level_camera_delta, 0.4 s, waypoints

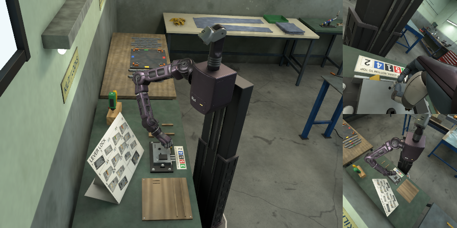R 61 1215 1365, 16 99 3, 89 -13 -43, 0, tips 15 28 91, 15 46 92, 6 37 57, -9 35 51, -18 34 46. Base. Camera 1270, 4 58 81, 100 -7 0

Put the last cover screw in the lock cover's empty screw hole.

R500503501500500500501t500503499i500497499m500500500r500500500l500500500 B500500500
